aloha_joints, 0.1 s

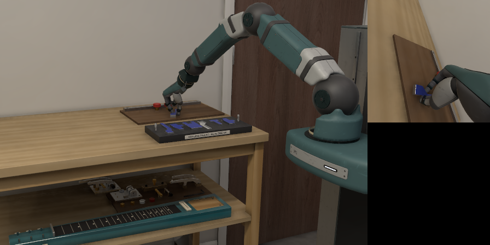R joints 80 51 74 13 -25, 190 -718 25, -23 -18 -96, 51 -86 4, 4, tips 15 32 125, 16 59 126, 6 44 72. Torso joints 581. Base. Camera 909 878 454, -41 -87 -26, -90 43 1
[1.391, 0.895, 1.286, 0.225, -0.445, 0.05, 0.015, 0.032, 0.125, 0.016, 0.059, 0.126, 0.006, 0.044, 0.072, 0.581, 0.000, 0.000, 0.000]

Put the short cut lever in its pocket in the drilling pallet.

[1.396, 0.910, 1.249, 0.274, -0.282, 0.00, 0.016, 0.038, 0.124, 0.016, 0.055, 0.125, 0.006, 0.044, 0.071, 0.581, 0.000, 0.000, 0.000]
